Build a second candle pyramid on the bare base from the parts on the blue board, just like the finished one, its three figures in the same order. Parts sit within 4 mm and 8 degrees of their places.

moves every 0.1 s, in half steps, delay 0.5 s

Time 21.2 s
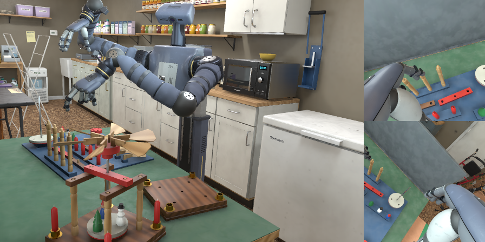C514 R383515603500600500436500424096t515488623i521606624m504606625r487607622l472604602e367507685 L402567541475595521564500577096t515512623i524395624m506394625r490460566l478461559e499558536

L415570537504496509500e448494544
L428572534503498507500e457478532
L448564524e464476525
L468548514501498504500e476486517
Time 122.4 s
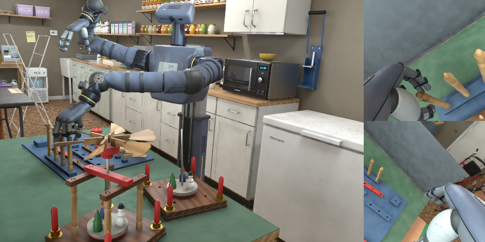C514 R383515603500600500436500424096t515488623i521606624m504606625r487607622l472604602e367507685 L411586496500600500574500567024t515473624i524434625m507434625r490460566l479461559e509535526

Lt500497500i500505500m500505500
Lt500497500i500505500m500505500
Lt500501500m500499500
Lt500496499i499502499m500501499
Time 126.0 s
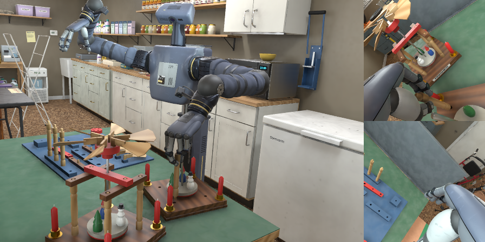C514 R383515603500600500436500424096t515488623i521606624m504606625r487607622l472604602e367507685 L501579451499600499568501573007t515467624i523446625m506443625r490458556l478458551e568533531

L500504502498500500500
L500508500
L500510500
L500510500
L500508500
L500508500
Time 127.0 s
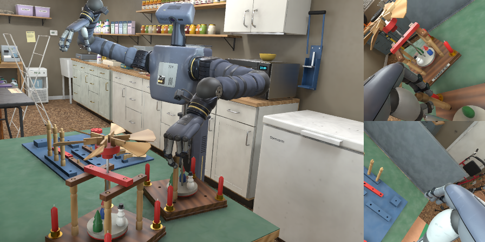C514 R383515603500600500436500424096t515488623i521606624m504606625r487607622l472604602e367507685 L501582451500600497568502573007t515467624i523446625m506443625r490458556l478458551e568534531

L500506502
L500502502
hold
hold
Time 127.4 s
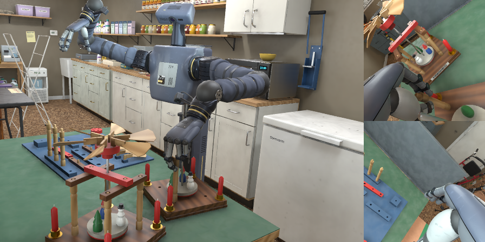C514 R383515603500600500436500424096t515488623i521606624m504606625r487607622l472604602e367507685 L501584451500600497568502573007t515467624i523446625m506443625r490458556l478458551e568534531

hold
hold
L502502500
hold
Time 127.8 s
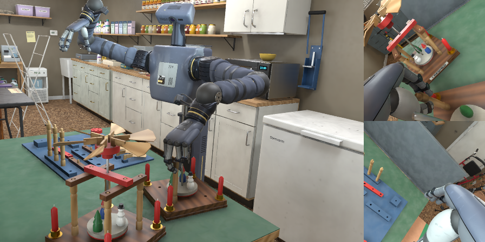C514 R383515603500600500436500424096t515488623i521606624m504606625r487607622l472604602e367507685 L501585451500600497568502573007t515467624i523446625m506443625r490458556l478458551e568534531

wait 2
Lt500496499i500501499m500502499
Lt500501500i500500501m500501500
L500502498t500502500i500498500m500498500
Lt500503500i500497500m500497500
Lt500503500i500495500m500496500
Lt500507500i500488500m500491500r500501502l500501501
Lt500505500i500489500m500491500r500503503l501503503
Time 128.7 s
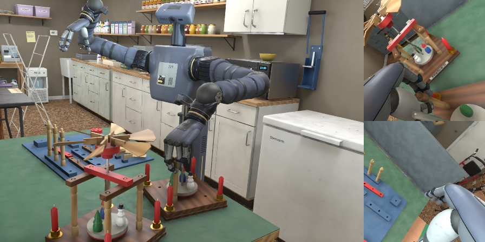C514 R383515603500600500436500424096t515488623i521606624m504606625r487607622l472604602e367507685 L501585451500600497568502573008t515468624i524445626m506443625r490458556l478458551e568535531

Lt500503500r500502506l501502505
Lr500501504
Lr500500503
L500490502r500500502l500500502
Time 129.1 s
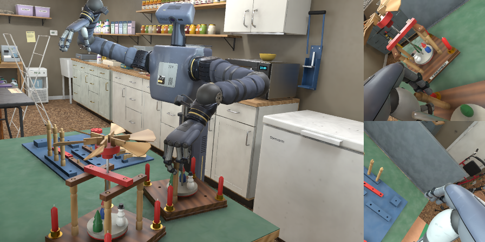C514 R383515603500600500436500424096t515488623i521606624m504606625r487607622l472604602e367507685 L501586451500600497568502573018t515472624i523440626m506438625r490458556l478459551e568535531

L500472502r500500502
L500454500r500500502l500500502
L502442502r500500502l500500502
L494434507r500500502e500476498
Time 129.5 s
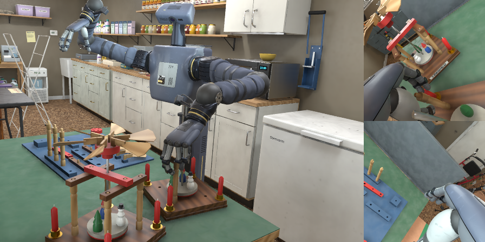C514 R383515603500600500436500424096t515488623i521606624m504606625r487607622l472604602e367507685 L501585451500600497568502573028t515475624i523432626m506432625r490460562l479461556e568535531

L481428512r500500502e493474494
L458426524502504500500t500501500i500499500m500499500e483478492
L431430537502506500500l501500501e472478488
L411438547500506500500i500498500
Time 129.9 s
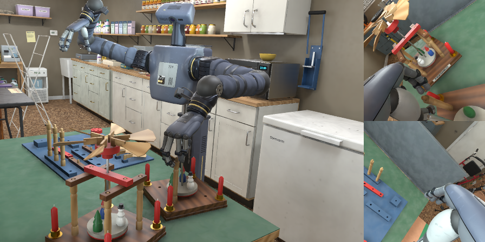C514 R383515603500600500436500424096t515488623i521606624m504606625r487607622l472604602e367507685 L501577451500600497568502573028t515475624i523432626m506432625r490460564l478461558e568532531

L401452555500504498500m500499500
L398466558502504498500
L398476558502504500500
L396484560t500501500e446486487
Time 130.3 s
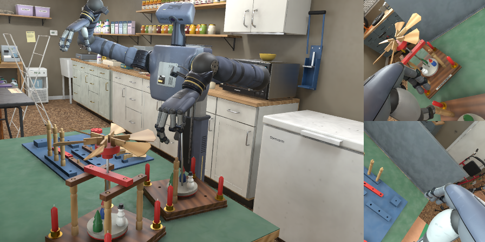C514 R383515603500600500436500424096t515488623i521606624m504606625r487607622l472604602e367507685 L492561456499600498570502572029t515476624i523431626m506431625r490460566l478461559e565527529

L394490559500502500500e435482486
L393496561e427486487
L394498559502502500500e424492490
L392502557e419490495
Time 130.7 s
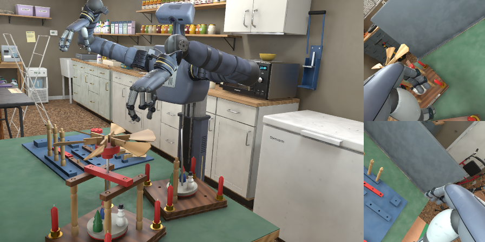C514 R383515603500600500436500424096t515488623i521606624m504606625r487607622l472604602e367507685 L470552469500600499572501569031t515476624i523430626m506430625r490460566l479461560e554524526

L394508558500502500500
L394514558
L394524556
L397534554
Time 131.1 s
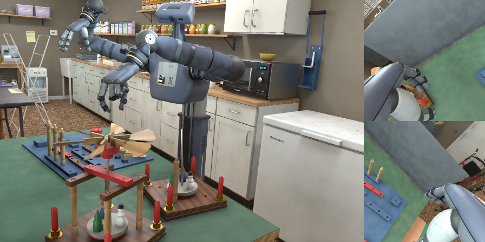C514 R383515603500600500436500424096t515488623i521606624m504606625r487607622l472604602e367506685 L446551482500600499573501568032t514476624i523430626m506430625r490460566l479461560e539521523

L401546553502502500500e414512519
L413558545e424516521
L433566535e441524518
L458564524
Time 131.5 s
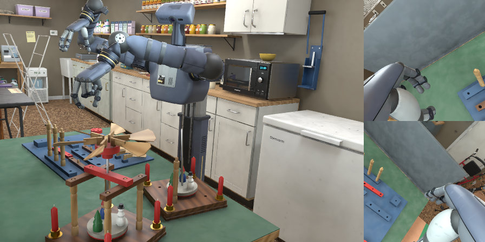C514 R383515603500600500436500424096t515488623i521606624m504606625r487607622l472604602e367507685 L422554495500600499574500568032t514477624i523430626m506430625r490460566l479461560e519521524

L481550510
L498532502
L502514500
hold
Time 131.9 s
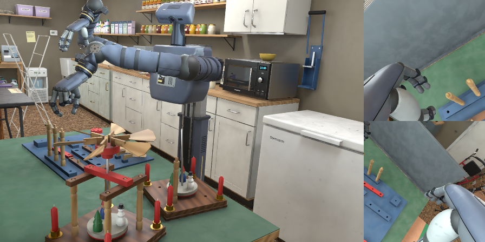C514 R383515603500600500436500424096t515488623i521606624m504606625r487607622l472604602e367507685 L403567505500600500574499567032t514477624i523430626m506430625r490460566l479461560e502525529

hold
hold
hold
L500498498
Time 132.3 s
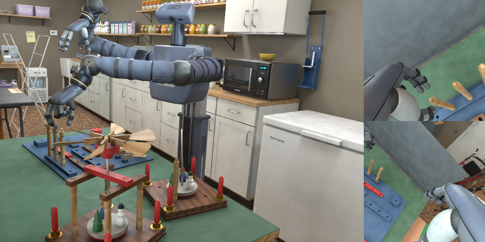C514 R383515603500600500436500424096t515488623i521606624m504606625r487607622l472604602e367507685 L401575507500600500574500567032t514477624i523430626m506430625r490460566l479461560e500529529

hold
L500498500
hold
hold
L502522500
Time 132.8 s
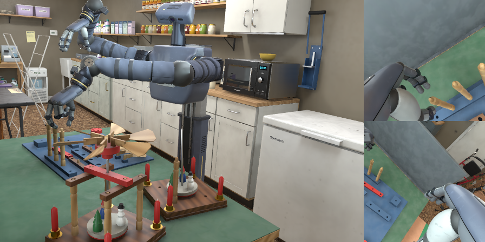C514 R383515603500600500436500424096t515488623i521606624m504606625r487607622l472604602e367507685 L401575507500600500574500567032t514477624i523430626m506430625r490460566l479461560e500529529

L502544500
L500554500
L500548500t501496500i500505500m500504500
L500528500i500506500m500505500
L500510500t500496500i500506500m500505500
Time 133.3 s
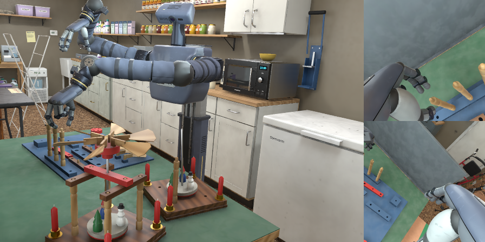C514 R383515603500600500436500424096t515488623i521606624m504606625r487607622l472604602e367507685 L401576506500600500574500567032t514477624i523430626m506430625r490460566l479461560e500529529

Lt500496501i500506500m500505500
Li500506500m500505500
Lt500496500i500506500m500505500
Lt500494500i500507500m500505500
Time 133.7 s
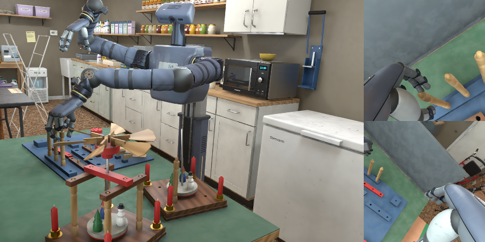C514 R383515603500600500436500424096t515488623i521606624m504606625r487607622l472604602e367507685 L401586506500600500574500567026t515474624i524433626m506433625r490460566l479461560e500535529

Lt500493500i500507500m500505500
Li500507500m500505500
Lt500497499i500503499m500501499
Lt501492497i499504498m500503498r500500499l500500499
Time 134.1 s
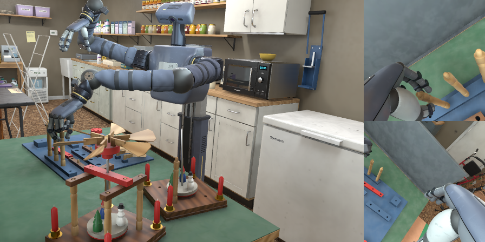C514 R383515603500600500436500424096t515488623i521606624m504606625r487607622l472604602e367507685 L401586506500600500574500567015t515470625i524440626m506439625r490460566l479461560e500535529

Lt501489496i499504497m500504497r500500497l500500497
L500498500l501500497
L502486500t501490497i499505498m500506498r500500497
L502472500r500500497l501500497
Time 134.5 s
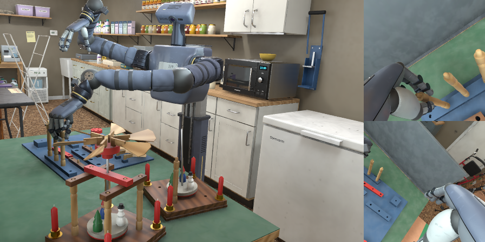C514 R383515603500600500436500424096t515488623i521606624m504606625r487607622l472604602e367507685 L401586506500600500574500567008t515467626i524446627m506442626r490460566l479461560e500535529

L504454499e505472497
L513438495500498500500r500500497e510464492
L538426483500496500500r500500497l500500498e535464487
L567424473500494500500e559464480
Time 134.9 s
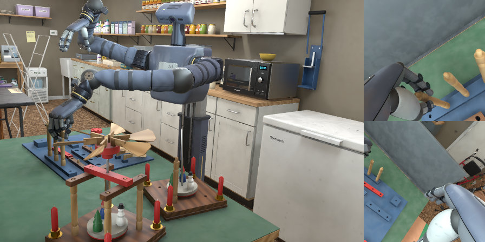C514 R383515603500600500436500424096t515488623i521606624m504606625r487607622l472604602e367507685 L401585506500600500574500567007t515465624i524446625m506442625r490460563l479461557e500534529

L589428464500490500500e576464479
L604438462500488500500r500499498l500499498
L610448464500486498500
L612452464500484498500
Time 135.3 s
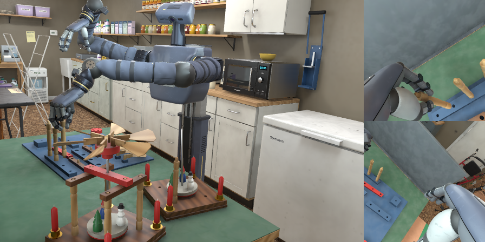C514 R383515603500600500436500424096t515488623i521606624m504606625r487607622l472604602e367507685 L405572505500600500573500568006t515465624i524446625m506442626r490460560l479461554e504527528

L614460463502484500500t502490497r499499499l500499499
L613464456500484500500e591490503
L613472448500486498500e582492507
L610478441500488498500r500498499l500499500e579494512
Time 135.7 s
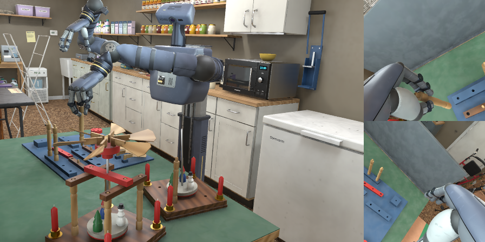C514 R383515603500600500436500424096t515488623i521606624m504606625r487607622l472604602e367507685 L427558496500600499567501574006t515465624i524446625m506442626r491460558l479460552e523521523

L608482435500488500500
L606484432500490500500
L606490432500492498500
L607498437500494498500
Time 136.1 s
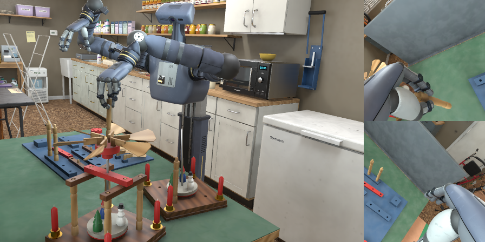C514 R383515603500600500436500423096t515488623i521606624m504606625r487607622l472604602e367507685 L452550487499600499557501582006t515465624i524446625m506442626r490459557l478459551e543520524

L610506441500498500500
L613516448500502500500e560512525
L614534463500508500500e567514532
L611550478500512500500e570522537
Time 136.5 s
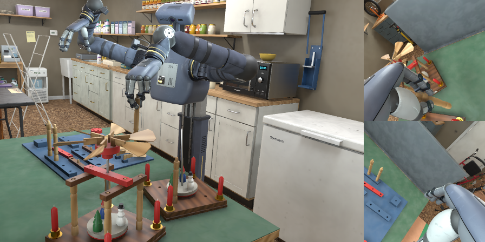C514 R383515603500600500436500424096t515488623i521606624m504606625r487607622l472604602e367507685 L475547472500600499551501586006t515465624i525446625m506442626r490457556l478458551e558521527

L603568497500518500500e571524543
L592580511498522500500
L572588517498522500500
L551586519500518500500
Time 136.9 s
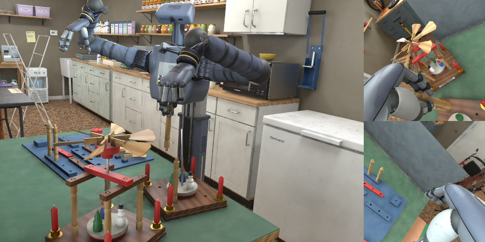C514 R383515603500600500436500424096t515488623i521606624m504606625r487607622l472604602e367507685 L500551460500600500553501585006t515465624i525446625m506442626r490457556l478458551e571524532

L528570514502510500500
L509548506
L502524500
L500506500500500500500
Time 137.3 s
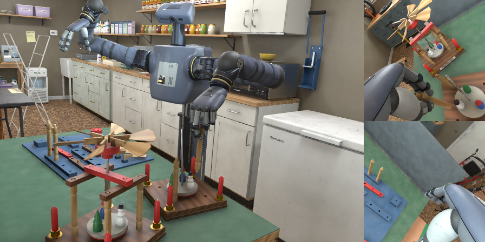C514 R383515603500600500436500423096t515488623i521606624m504606625r487607622l472604602e367507685 L521568461500600499565501576006t515465624i525446625m506442626r490457556l478458551e586528542

hold
Lm500507497
hold
hold
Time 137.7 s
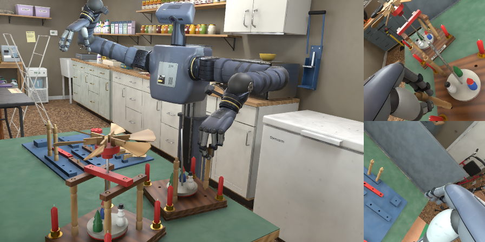C514 R383515603500600500436500424096t515488623i521606624m504606625r487607622l472604602e367507685 L524579463500600500568501573006t515465624i525446625m506442626r490457556l478458551e589529544

hold
L498500502
hold
hold
hold
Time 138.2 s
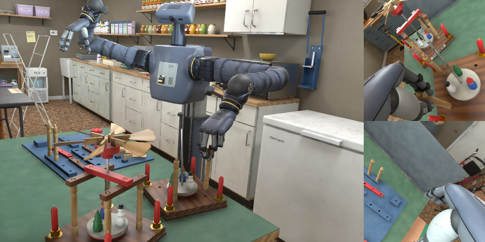C514 R383515603500600500436500424096t515488623i521606624m504606625r487607622l472604602e367507685 L524579463500600499568501573006t516466624i525446625m507442626r490457556l478458551e589529544

L500500500498500500500
hold
L500500502496500497500
L500500502496500497500
L500500502496500499500
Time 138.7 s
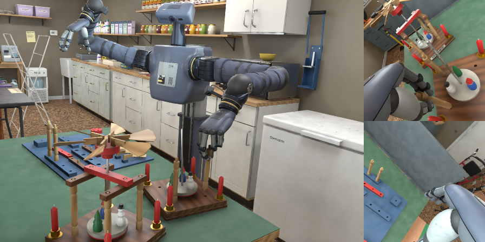C514 R383515603500600500436500424096t515488623i521606624m504606625r487607622l472604602e367507685 L524579463500600499568501573006t516466624i525446625m507442626r490457556l478458551e588529544

L500502500496500499500
L500504500496500497500
L500506502
L500510502
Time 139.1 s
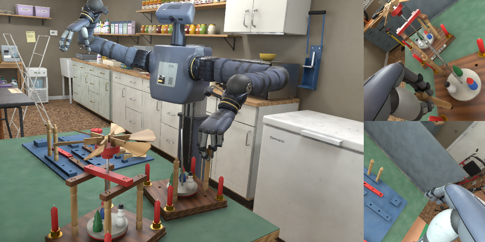C514 R383515603500600500436500424096t515488623i521606624m504606625r487607622l472604602e367507685 L524579463501600497568502573006t516466624i525446625m507442626r490457556l478458551e589529545

L500510500
L500510500
L500510500
L500510500
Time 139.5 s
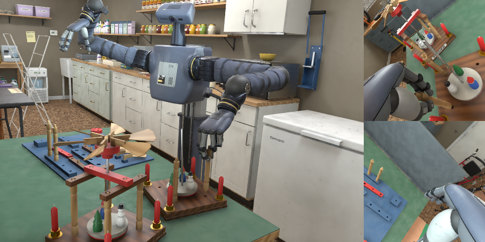C514 R383515603500600500436500424096t515488623i521606624m504606625r487607622l472604602e367507685 L524580463502600495568503573006t516466624i525446625m507442626r490457556l478458551e589530545

L500510500
L500510500
L500510500
L500508500
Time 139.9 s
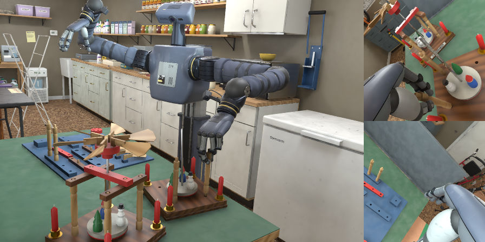C514 R383515603500600500436500424096t515488623i521606624m504606625r487607622l472604602e367507685 L524583463502600495568502573006t516466624i525446625m507442626r490457556l478458551e589530545

hold
hold
hold
hold
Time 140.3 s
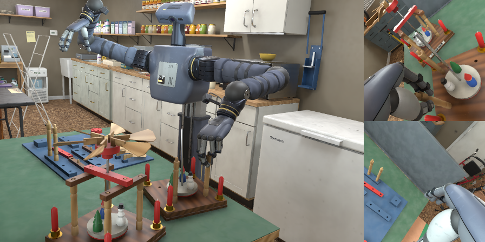C514 R383515603500600500436500424096t515488623i521606624m504606625r487607622l472604602e367507685 L524585463502600495568502573006t516466624i525446625m507442626r490457556l478458551e589530545

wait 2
L502502500
hold
Lt502490497i498504499m499508496
hold
L500502500t501495499i499502499m500504498
Lt499500500i501500500m500500501
Lt500501500i501499500m500498501
Lt500502500i500497500m500497500
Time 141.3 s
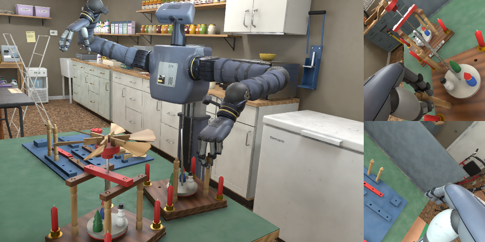C514 R383515603500600500436500424096t515488623i521606624m504606625r487607622l472604602e367507685 L524585463502600495568503573006t516466624i525446625m507442626r490457556l478458551e589530545

Lt500503499i500496499m500496499
Lt500508499i500489500m500492499r500501502l500501501
Li500488500m500492500r500503503l500500503
Lt499505500i499491500r500502506l500501504
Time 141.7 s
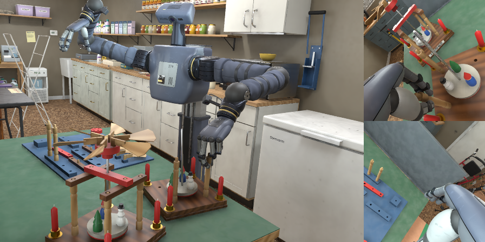C514 R383515603500600500436500424096t515488623i521606624m504606625r487607622l472604602e367507685 L524585463502600495568503573008t516467625i525445626m507442626r490457556l478458551e589530545

Lr500501504
Lr500500503l501502505
L500490500r500500502
L500472502r500500502
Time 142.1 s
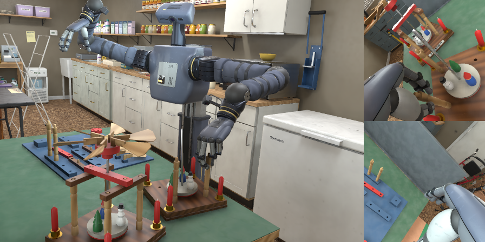C514 R383515603500600500436500424096t515488623i521606624m504606625r487607622l472604602e367507685 L524586463502600495568502573020t516472624i525438625m506436625r490458557l478459552e589530545

L499454504r500500502l500500502
L499442504r500500502
L497430505500502500500r500500502
L493418505500504500500r500500502
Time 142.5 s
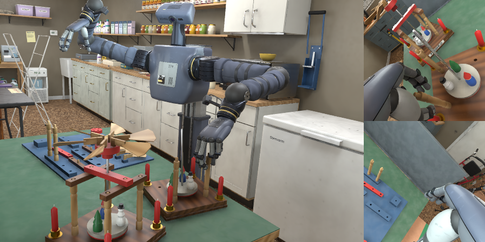C514 R383515603500600500436500424096t515488623i521606624m504606625r487607622l472604602e367507685 L524585463502600495568502573028t515475624i524432625m507432626r490460562l478460557e589530545

L480414506500510500500
L463420509502520500500
L444442513502530500500t500501500i500499500m500499500
L423472517500542500500e458490469
